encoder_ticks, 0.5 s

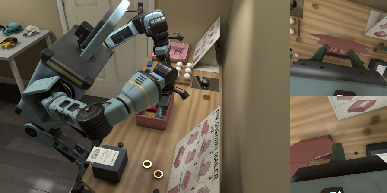R joints 144 37 -88 88 -73 98 -121, 564 -189 190, 1 11 -99, -9 -99 -11, 0. L joints 157 15 -87 81 -76 98 -117, 547 33 285, 26 -2 -97, -9 -100 0, 70. Torso joints 252. Base. Camera 627 -961 844, -15 79 -59, 98 19 0
3691,2472,1050,3048,1222,3165,667,0,3831,2215,1058,2970,1189,3160,718,70,252,0,0,2048

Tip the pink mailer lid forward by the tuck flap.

3691,2472,1050,3049,1222,3165,668,0,3797,2266,1047,3140,1178,3114,827,70,252,0,0,2048
